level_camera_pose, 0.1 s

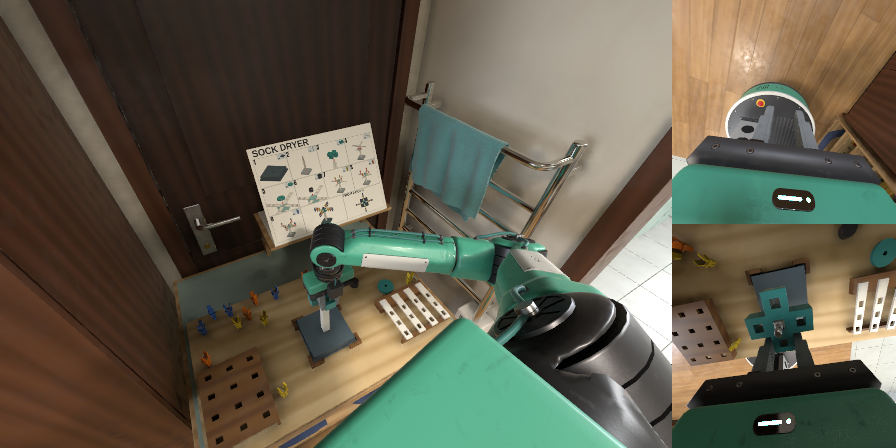R -18 643 427, -1 100 1, 89 0 46, 27. L -290 954 -366, 0 100 0, -63 0 77, 30. Base. Head -38 42. Camera 1658, 0 66 75, 100 0 0
R495661357499600501589500546027 L427738158500600500437500577030 B500500500 E500500

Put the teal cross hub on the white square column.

R495661357499600501589500546040 L427738159
